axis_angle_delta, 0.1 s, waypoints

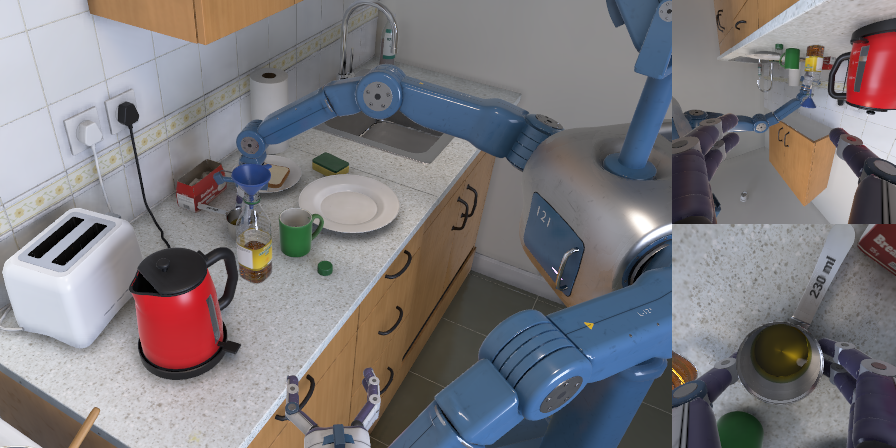R 649 -531 36, 16 -2 -99, -13 -99 0, 74, tips 0 -49 145, 12 44 147, -12 40 146. L 592 106 183, -17 -98 0, 98 -17 1, 100, tips 0 60 145, 12 -58 146, -12 -58 146. Camera 765 667 942, -23 -76 -61, -97 26 4

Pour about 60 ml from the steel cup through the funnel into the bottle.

right position: 0.0 0.0 0.0; rotation: 0.16 -0.01 -0.99 0.6; gripper: 7.3; thumb: 0.0 -0.2 0.0; index: 0.0 -0.6 0.0; middle: 0.0 -0.1 0.0
left position: 0.1 -0.1 -0.1; rotation: 0.65 -0.31 -0.69 0.6; gripper: 10.1; index: 0.0 0.0 0.0; middle: 0.0 0.0 0.0
